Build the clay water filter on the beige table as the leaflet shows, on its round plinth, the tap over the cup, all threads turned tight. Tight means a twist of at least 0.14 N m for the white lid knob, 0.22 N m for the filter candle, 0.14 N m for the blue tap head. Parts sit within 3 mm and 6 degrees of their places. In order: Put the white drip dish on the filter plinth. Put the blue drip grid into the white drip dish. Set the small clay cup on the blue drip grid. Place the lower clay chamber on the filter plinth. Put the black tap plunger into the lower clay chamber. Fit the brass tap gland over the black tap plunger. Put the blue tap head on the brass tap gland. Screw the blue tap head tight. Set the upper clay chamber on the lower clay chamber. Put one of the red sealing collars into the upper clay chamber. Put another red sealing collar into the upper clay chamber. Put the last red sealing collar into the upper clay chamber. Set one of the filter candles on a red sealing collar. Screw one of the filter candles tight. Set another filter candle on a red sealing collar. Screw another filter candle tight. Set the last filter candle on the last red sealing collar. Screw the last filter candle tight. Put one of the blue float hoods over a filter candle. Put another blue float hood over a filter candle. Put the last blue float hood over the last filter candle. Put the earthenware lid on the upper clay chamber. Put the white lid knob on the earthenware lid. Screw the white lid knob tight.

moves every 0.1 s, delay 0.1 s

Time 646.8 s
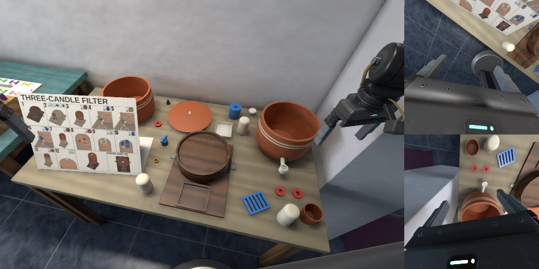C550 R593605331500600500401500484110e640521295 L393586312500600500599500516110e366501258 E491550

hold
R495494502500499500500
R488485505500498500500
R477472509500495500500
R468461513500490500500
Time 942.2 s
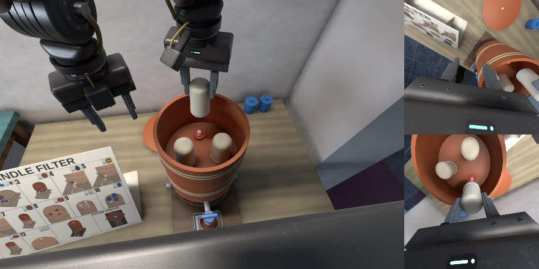C557 R500582326501600500402500518044e559490318 L459583309500600500587500549055e412478282 E493557

R501518499
R500506499
hold
hold
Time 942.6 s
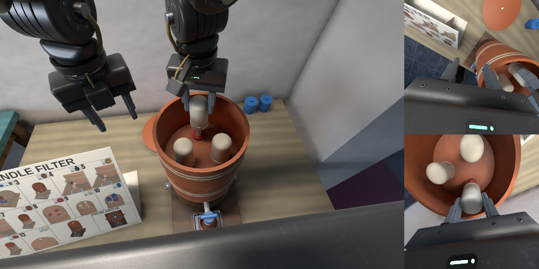C558 R500592325500600499401501515044e557495322 L459583309500600500587500549055e411478282 E493557

hold
hold
hold
hold
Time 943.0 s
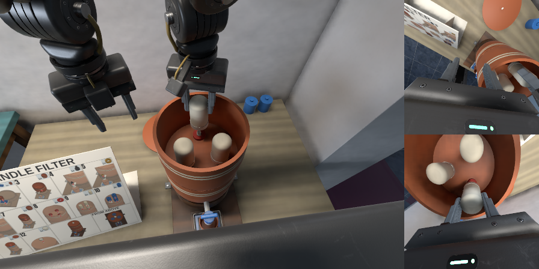C558 R500592325501600499401501515044e557495322 L459583309500600500587500549055e411478282 E493557

R500505500501500500500
R500511499
R499515499
R499515499e495507504
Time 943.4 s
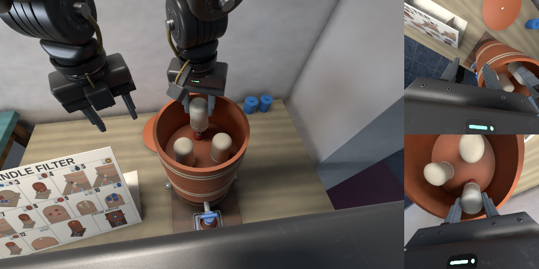C557 R500594325501600500401500515044e556496323 L459583309500600500587500549055e412478282 E493557

R499514499e496506504
R500511499
R500507499
hold
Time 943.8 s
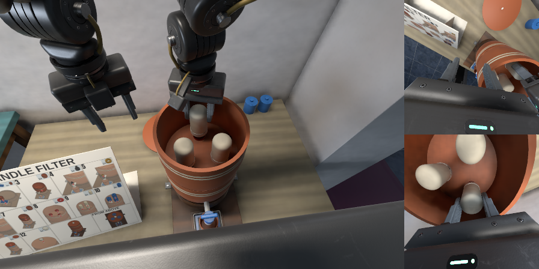C558 R500600325501600500401501515044e554499325 L459583309500600500587500549055e412478282 E493557

R500500500
hold
hold
R501502500
R501505500
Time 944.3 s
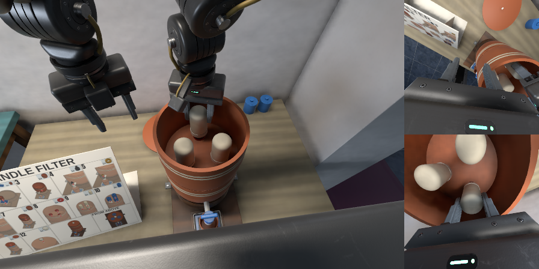C558 R500600325501600500401500515044e554500325 L459583309500600500587500549055e412478282 E493557

R500507500
R500507500
R500505500
hold
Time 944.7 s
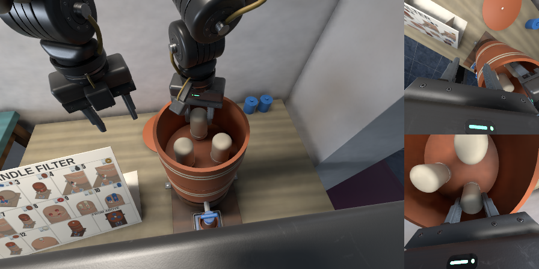C557 R500603325500600500401500515045e554502326 L459583309500600500587500549055e412478282 E493557

hold
R501501500500524500500
R501500500500549500500
R501500500500563500500e503507504
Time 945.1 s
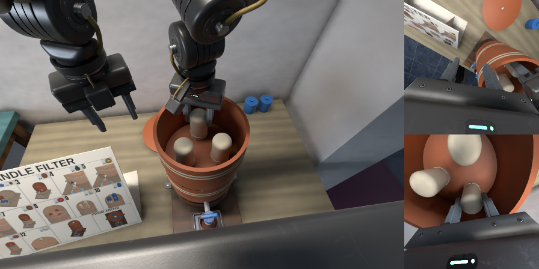C557 R500603325500600500406500534044e554502327 L459583309500600500587500549055e412478282 E493557

R501500500500564500500
R501500500500564500500
R501500500500565500500
R501500500500565500500e502507504
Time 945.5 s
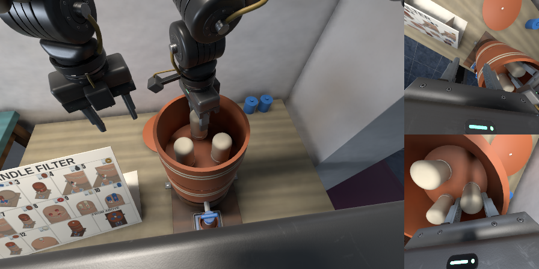C557 R500603324500600500466500594044e555505328 L459583309500600500587500549055e412478282 E493557

R501500500500564500500
R501500500500565500500
R501500500500564500500
R501500500500564500500e499506502
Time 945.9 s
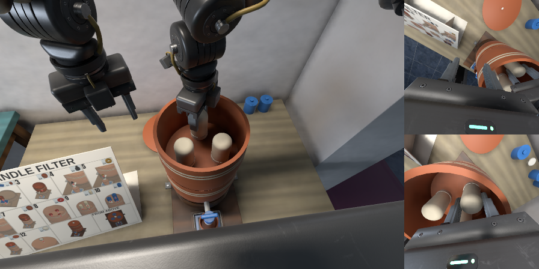C558 R500603324500600500551500586044e557509330 L459583309500600500587500549055e412478282 E493557

R501500500500564500500
R501500500500565499500
R501500500500564499500
R501500500500564500500e499506502
